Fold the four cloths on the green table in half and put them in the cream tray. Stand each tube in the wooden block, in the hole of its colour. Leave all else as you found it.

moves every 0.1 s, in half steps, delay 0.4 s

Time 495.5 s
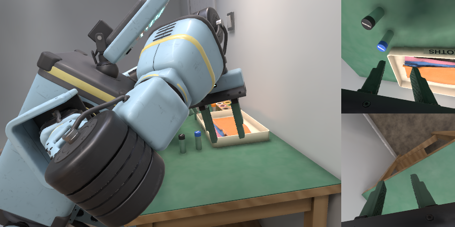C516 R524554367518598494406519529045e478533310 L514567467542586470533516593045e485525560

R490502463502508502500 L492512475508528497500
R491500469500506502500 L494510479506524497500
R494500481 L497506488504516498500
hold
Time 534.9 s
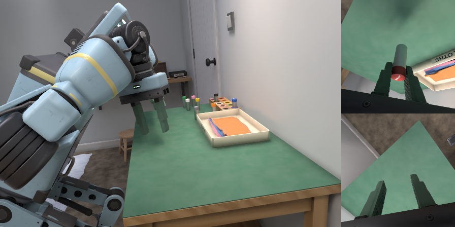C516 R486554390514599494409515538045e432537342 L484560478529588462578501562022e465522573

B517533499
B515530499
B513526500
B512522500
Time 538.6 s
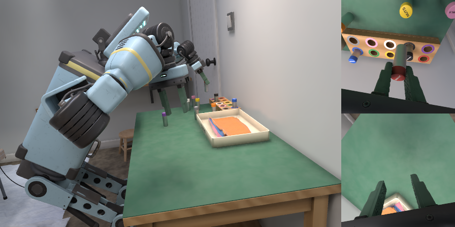C516 R499554424514599494409515539045e446537378 L546561584547588498503500600022e465527637

L549520531500488498500
L542528522500492498500
L531532513500494498500
L518538506
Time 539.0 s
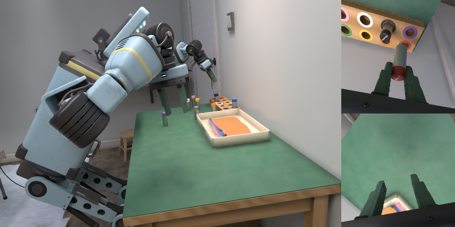C516 R499554424514599494409515539045e446537378 L558561599547588507485500599022e467528635

L506538503
L500532502
L500522500
L500512498
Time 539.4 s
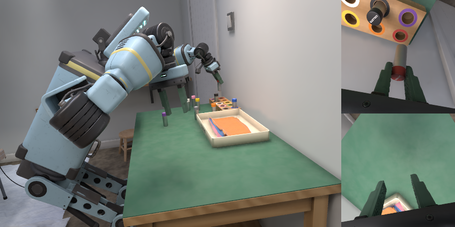C516 R499554424514599494409515539045e446537378 L566566604547588510479500598022e471531630

hold
hold
hold
L500502498
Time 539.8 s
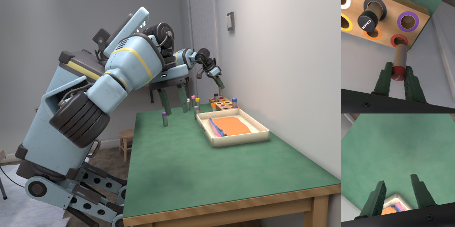C516 R499554424514599494409515539045e446537378 L568573605547588510478500598022e472534631

L502504496
L503506492500498502500
L503508492
L501508494
L500508500
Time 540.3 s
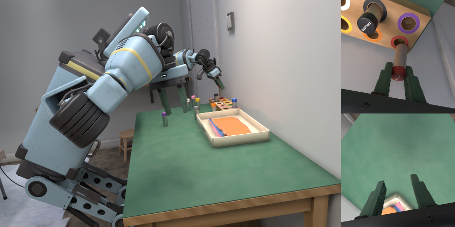C516 R499554424514599494409515539045e446537378 L568574605547588510478500598022e472535631

hold
hold
hold
hold
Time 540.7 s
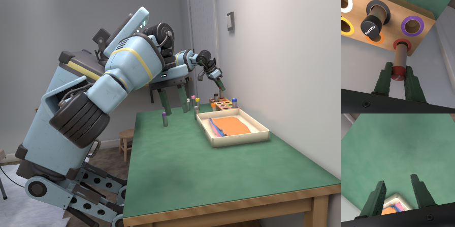C516 R499554424514599494409515539045e446537378 L568576603546588511477500597022e473535630

L500500500
L500502500
L500506500
L500508500
L500508500
L500510500
L500512500
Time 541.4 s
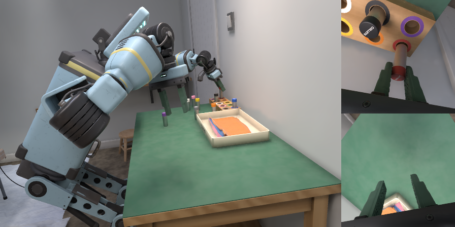C516 R499554424514599494409515539045e446537378 L568577604546588511477500597022e473536630

L500512500
L500512500
L500510500
L500510500
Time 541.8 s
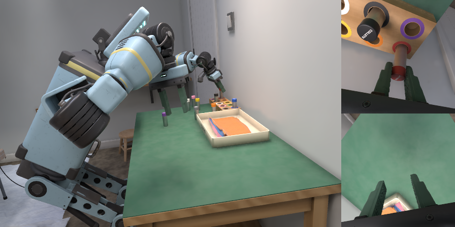C516 R499554424514599494409515539045e446537378 L568578604546588511477500597022e473537630

L500508500
L500506500
hold
L500502500
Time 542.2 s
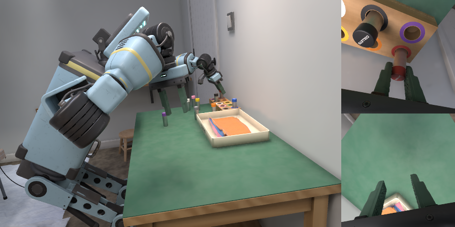C516 R499554424514599494409515539045e446537378 L568581603546588511477500597022e473538630

L500504500
hold
L500506500
hold
